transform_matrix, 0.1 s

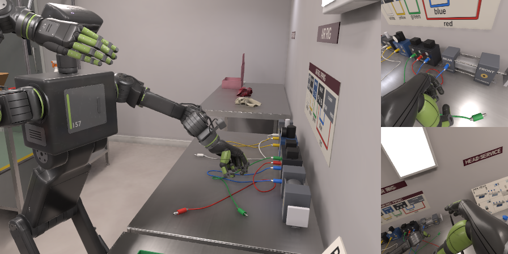R 335 -137 481, 21 80 -56, 98 -18 10, 96, tips 15 -12 123, 21 106 124, 4 106 125, -13 107 122, -28 104 102. L 577 185 79, 41 -24 -88, -40 -91 6, 12, tips 17 -28 106, 17 -67 108, 6 -43 74, -10 -40 66, -21 -39 60. Base. Camera 941 -680 520, -51 81 -28, 85 53 0
right matrix: 0.020 0.977 0.211 0.335 0.566 -0.185 0.803 -0.137 0.824 0.103 -0.557 0.481; gripper: 0.096; thumb: 0.015 -0.012 0.123; index: 0.021 0.106 0.124; middle: 0.004 0.106 0.125; ring: -0.013 0.107 0.122; little: -0.028 0.104 0.102
left matrix: 0.819 -0.402 0.409 0.577 -0.330 -0.914 -0.236 0.185 0.469 0.058 -0.881 0.079; gripper: 0.012; thumb: 0.017 -0.028 0.106; index: 0.017 -0.067 0.108; middle: 0.006 -0.043 0.074; ring: -0.010 -0.040 0.066; little: -0.021 -0.039 0.060
base: 0.000 0.000 0.000

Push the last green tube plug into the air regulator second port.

right matrix: 0.020 0.977 0.211 0.335 0.566 -0.185 0.804 -0.138 0.824 0.103 -0.557 0.481
left matrix: 0.780 -0.465 0.418 0.579 -0.396 -0.885 -0.245 0.148 0.484 0.026 -0.875 0.061; gripper: 0.013; thumb: 0.017 -0.027 0.106; index: 0.018 -0.068 0.107
